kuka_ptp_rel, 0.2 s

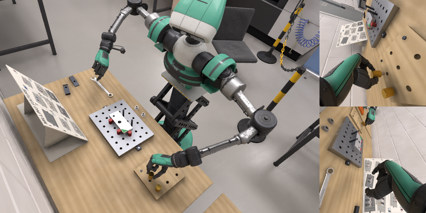R joints 57 101 -60 133 99 -21 -49, 444 -263 159, 57 -3 -82, 36 90 22, 32, tips 15 14 124, 15 79 125, 6 44 74, -10 40 67, -22 39 60. L joints 79 83 -87 103 115 -34 -88, 529 333 78, 56 9 -82, -20 98 -2, 9, tips 15 -29 124, 16 -63 126, 7 -44 67, -10 -40 60, -21 -39 54. Torso joints 274. Base. Camera 850 564 970, -51 -43 -75, -75 64 14

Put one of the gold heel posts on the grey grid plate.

R: PTP_REL {A1 0.01, A2 0.02, A3 -0.04, A4 -0.03, A5 0.14, A6 0.02, A7 -0.14}
L: PTP_REL {A1 0.66, A2 0.21, A3 1.24, A4 4.55, A5 -1.69, A6 -1.91, A7 1.75}
L: GRIP(0.0)
L: SET_middle({middle_x 0.0, middle_y 0.0, middle_z -1.4})
L: SET_ring({ring_x 0.1, ring_y -0.9, ring_z -1.1})
